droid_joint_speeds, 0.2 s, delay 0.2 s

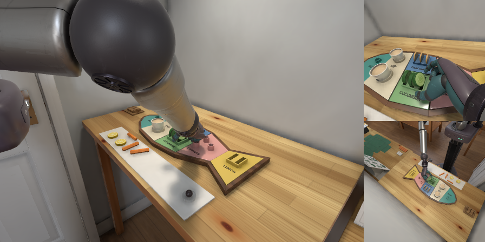R joints 56 94 53 91 -12 3 -30, 590 32 51, -1 66 -75, 100 1 0, 41, tips 15 8 125, 15 85 125, 6 44 74, -10 40 66, -21 39 59. Torso joints 874. Base. Camera 165 -492 413, 57 71 -40, 77 -64 -2

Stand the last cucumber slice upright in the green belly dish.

[-0.34, -0.44, -0.31, 0.17, 0.15, -0.37, 0.16, 0.61, 0.000, 0.019, 0.000, 0.000, -0.029, 0.000, 0.000, 0.000, 0.000, 0.000, 0.000, -0.005, 0.000, 0.000, 0.000, 0.000, 0.000, 0.000, 0.00]
